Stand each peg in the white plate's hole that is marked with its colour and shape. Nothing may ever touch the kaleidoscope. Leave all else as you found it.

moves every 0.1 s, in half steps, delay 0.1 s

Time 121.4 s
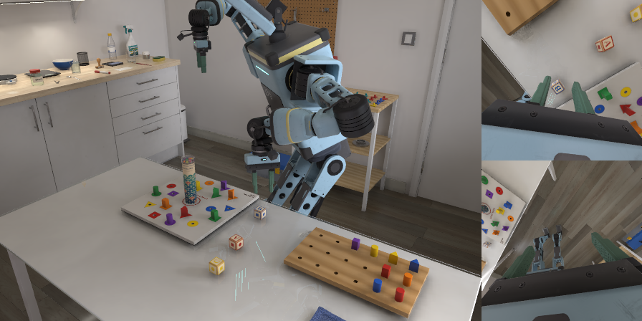C525 R457592692500600499475501597110e490528762 L523664536505597477402500479042e586589514

L582500425493466496500e607514545
L585500424493466496500e600510550
L585500428493466496500e589504551
L589500433491468496500e579502553
L592500436491468496500e572498554
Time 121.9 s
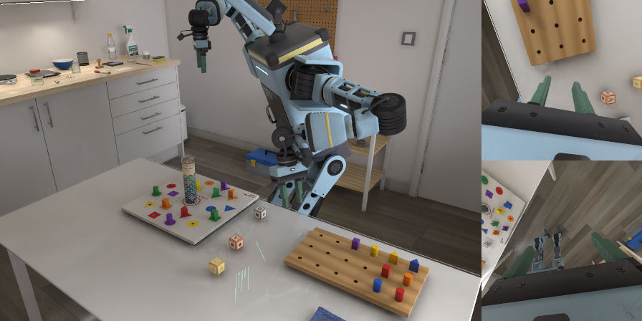C525 R457592692500600499475501597110e490528762 L544664518514596474412500452042e608591524

L595500440493470496500e562498555
L598500446494470495500e556492553
L600500452494472495500e550490552
L601506459494472495500e546494552
L601516468496474496500
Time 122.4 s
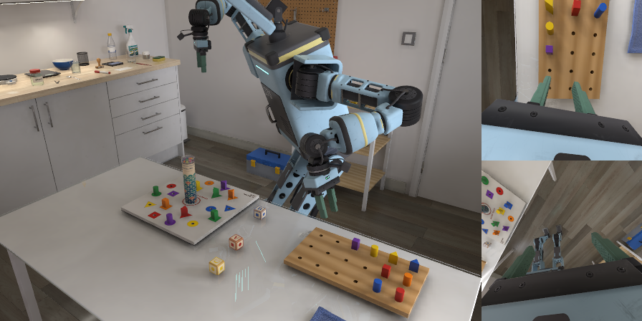C525 R457591692500600499475501597110e491527762 L571664504526593474429500430042e625590539

L589530479496478496500
L573544487496482496500e513480515
L548550493497488496500e496480494
L528548498499494497500e491488487
L512538499e488490483
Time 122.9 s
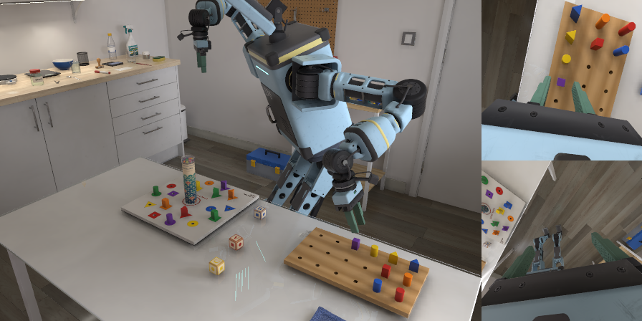C525 R457592692500600499475501597110e491528762 L590674499533591476441500419042e631587546

L504526500e487490482
L500512500e492494489
hold
hold
L500500500
hold
